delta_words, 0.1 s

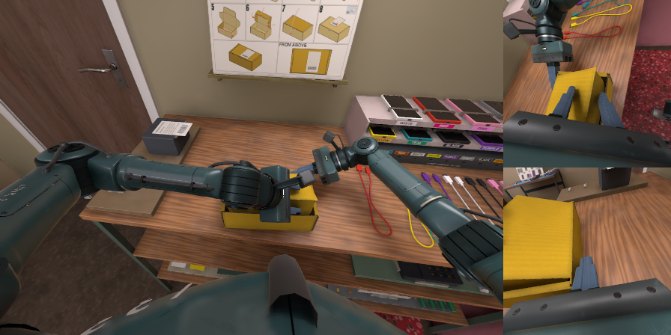R 135 463 429, -87 50 3, 3 -1 100, 0. L 106 399 291, 60 70 39, -3 51 -86, 44. Base. Head 8 45. Camera 519, 0 71 71, 100 0 0

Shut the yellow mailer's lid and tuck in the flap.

R right 0 open 1 L left 1 down 3 near 2 tipnear 4 cw 1 open 15 B500500500 E501500
